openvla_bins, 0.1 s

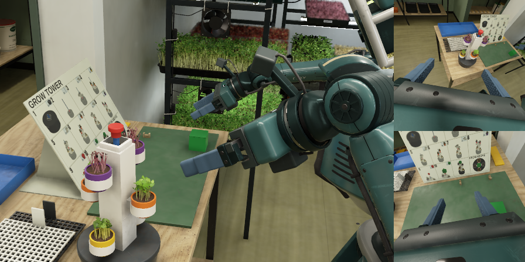R 0 -61 1467, -84 46 30, 10 -41 91, 68. L 31 27 665, -67 27 70, 63 -29 72, 110. Base. Camera 737, 4 -91 -41

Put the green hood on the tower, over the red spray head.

135 131 144 128 130 130 158 128 128 128 128 128 128 255 128 128 128
